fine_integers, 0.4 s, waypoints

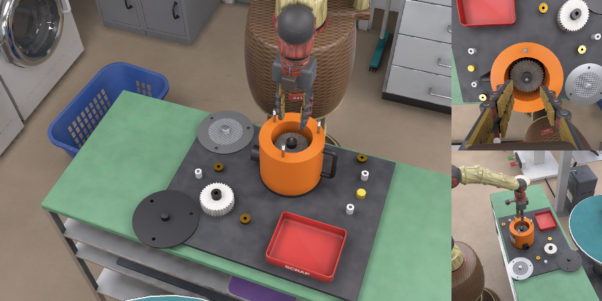R 540 -14 1106, 0 0 -100, -29 -96 0, 46. Base. Camera 1472 -16 2124, -62 -12 -78, -10 99 -7
54042,-1373,110645,31075,-4611,-23,4572,0,0,0

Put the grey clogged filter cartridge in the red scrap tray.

54139,-1447,102456,31084,-4618,-14,3670,2,1,1
